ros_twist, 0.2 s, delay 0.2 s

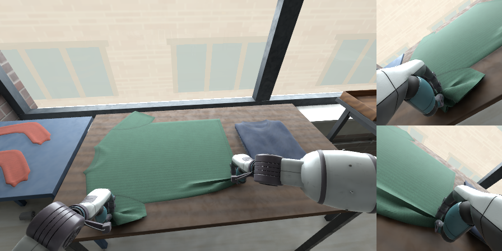R 600 -252 818, 1 0 -100, 100 0 1, 4, tips 23 52 147, 30 74 151, 6 79 151. L 492 254 819, 0 0 -100, -100 0 0, 2, tips 24 -53 147, 30 -73 151, 6 -79 152. Base. Head -5 40. Camera 189 -7 1475, 76 -7 -64, -9 -100 0

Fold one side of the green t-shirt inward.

right_twist: {linear: {x: 0.011, y: 0.001, z: -0.005}, angular: {x: 0.00, y: 0.00, z: 0.00}}
right_gripper: {position: 0.000}
right_thumb: {thumb_x: 0.002, thumb_y: 0.008, thumb_z: -0.001}
right_index: {index_x: 0.000, index_y: -0.006, index_z: -0.002}
right_middle: {middle_x: 0.000, middle_y: -0.014, middle_z: 0.000}
left_twist: {linear: {x: 0.010, y: -0.002, z: -0.004}, angular: {x: 0.00, y: 0.00, z: 0.00}}
left_gripper: {position: 0.000}
left_thumb: {thumb_x: 0.000, thumb_y: -0.005, thumb_z: 0.002}
left_index: {index_x: -0.005, index_y: 0.011, index_z: -0.001}
left_middle: {middle_x: 0.000, middle_y: 0.012, middle_z: -0.002}
cmd_vel: {linear: {x: 0.000, y: 0.000}, angular: {z: 0.00}}
head: {pan: 0.00, tilt: 0.00}
